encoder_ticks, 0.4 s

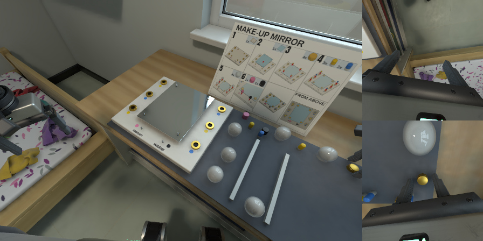R joints 91 83 -123 85 93 -58 -72, 348 -532 29, 0 0 -100, 96 -29 0, 46. L joints 111 95 -117 126 -95 86 70, 300 385 155, 0 0 -100, -61 79 0, 104. Torso joints 403. Base. Head 5 52. Camera 115 6 509, 61 5 -79, 8 -100 0
3087,2996,649,3019,3103,1383,1233,46,3312,3128,716,3485,967,3030,2842,104,403,0,0,2048,2100,2639

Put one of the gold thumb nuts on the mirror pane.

3079,2990,646,3014,3106,1394,1232,46,3312,3127,716,3484,968,3030,2843,104,403,0,0,2048,2099,2639
